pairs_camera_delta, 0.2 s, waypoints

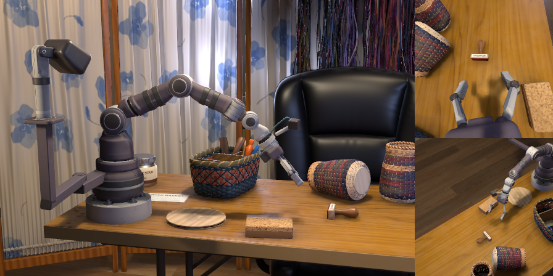R 225 101 1441, 63 76 14, -1 18 -98, 68. Camera 1216, -1 -98 -18

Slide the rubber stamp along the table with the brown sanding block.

position x=-41 y=+7 z=-30 rotation rx=-0.4 ry=+2.6 rz=-2.9 grip=+18
